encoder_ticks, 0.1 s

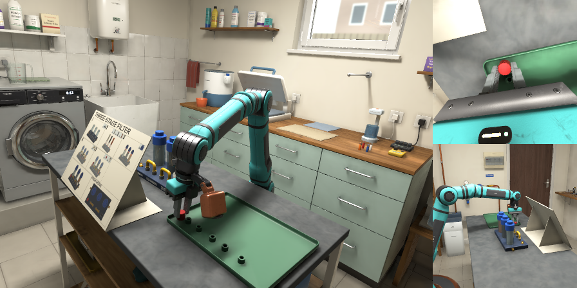R joints -56 19 82 -7 80 -71, 517 634 891, 7 -10 -99, -79 -62 0, 27. Base. Camera 528 1410 1378, -13 -94 -31, -99 11 7
1409,2269,2987,1971,2962,1245,27,0,0,2048

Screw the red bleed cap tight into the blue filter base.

1409,2268,2984,1971,2965,1245,0,0,0,2048
